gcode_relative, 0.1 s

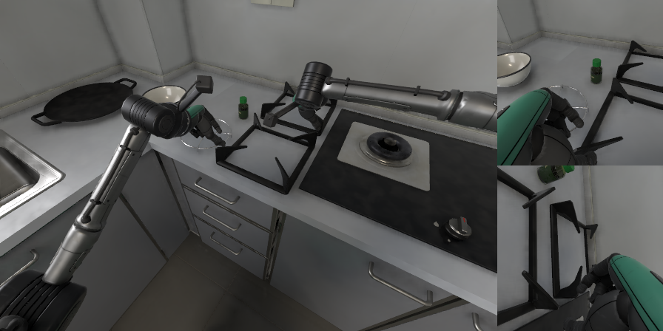R 678 -181 96, 18 -53 -83, 97 25 5, 22, tips 15 21 124, 15 72 125, 7 43 75, -10 40 66, -21 39 60. L 610 76 96, 18 -52 -83, -97 -25 -6, 21, tips 15 -22 124, 15 -72 125, 6 -44 74, -10 -40 66, -22 -39 60. Base. Head 0 35. Camera 170 0 432, 70 0 -71, 0 -100 0

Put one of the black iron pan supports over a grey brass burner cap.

T1 G91 G1 X2.3 Y0.0 Z-10.4 A0.0 B0.0 C0.0 S21.4
T2 G91 G1 X2.3 Y1.0 Z-10.4
